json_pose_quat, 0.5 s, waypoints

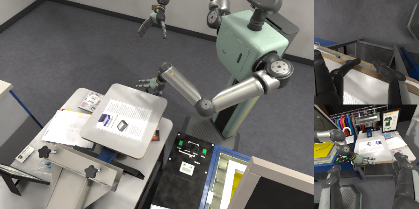R 443 -335 1184, 58 68 -45, 72 -69 -10, 126, tips 0 -75 145, 23 74 147, 0 74 147, -23 74 147. L 529 -160 887, 29 -27 -92, -66 64 -39, 28, tips 0 24 145, 23 -103 129, 0 -22 146, -23 -103 129. Camera 849 617 1926, -25 -53 -81, -92 40 2
{"right": {"position": [0.443, -0.335, 1.184], "rotation": [0.243, -0.793, -0.313, -0.463], "gripper": 0.126, "thumb": [0.000, -0.075, 0.145], "index": [0.023, 0.074, 0.147], "middle": [0.000, 0.074, 0.147], "ring": [-0.023, 0.074, 0.147]}, "left": {"position": [0.529, -0.160, 0.887], "rotation": [0.083, -0.381, 0.902, -0.183], "gripper": 0.028, "thumb": [0.000, 0.024, 0.145], "index": [0.023, -0.103, 0.129], "middle": [0.000, -0.022, 0.146], "ring": [-0.023, -0.103, 0.129]}}

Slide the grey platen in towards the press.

{"right": {"rotation": [0.243, -0.793, -0.314, -0.463]}, "left": {"position": [0.563, -0.126, 0.888], "rotation": [0.080, -0.382, 0.902, -0.184], "gripper": 0.029, "thumb": [0.000, 0.024, 0.144], "ring": [-0.023, -0.102, 0.129]}}
